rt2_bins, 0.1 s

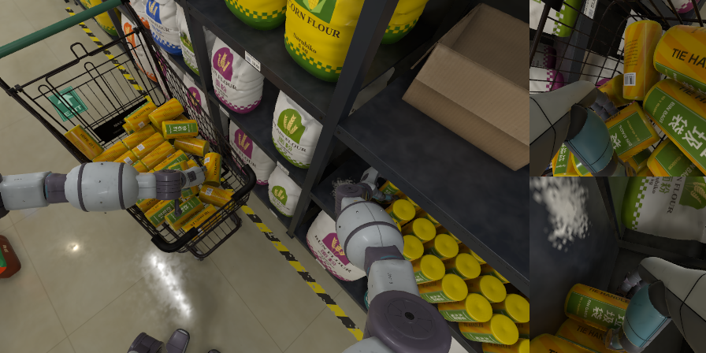R 928 -470 791, 33 -86 -39, 93 37 -2, 51, tips 22 18 153, 30 90 154, 6 89 154. L 649 255 695, 6 60 -80, -86 44 26, 95, tips 21 0 153, 30 -116 155, 6 -116 154. Base. Camera 348 -226 1675, 42 19 -89, 44 -90 2

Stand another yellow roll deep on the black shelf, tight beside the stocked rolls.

0 128 128 128 128 128 128 145 127 127 128 128 130 128 128 130 128 128 128 128 128 128 128 69 128 128 128 128 128 128 128 128 128 128 128 128
